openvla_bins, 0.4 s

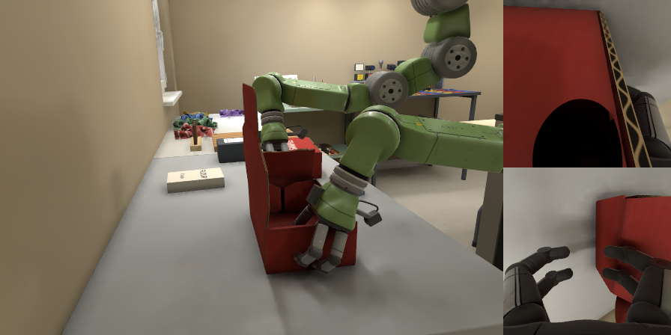R 66 35 878, 7 98 -19, 7 -19 -98, 44, tips 19 -30 131, 18 30 130, -18 30 131, -18 -30 131. L 90 166 607, -44 88 18, 13 27 -96, 4, tips 19 13 131, 18 -7 130, -18 -8 130, -18 13 130. Base. Camera 346, -4 -96 -28

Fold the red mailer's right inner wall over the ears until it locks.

132 135 78 130 127 130 95 128 128 128 128 128 128 128 128 128 128 128 128 128 128 128 128 128 128 0 128 128 128 128 128 128 128 128 128 128 128 128 128 128 128
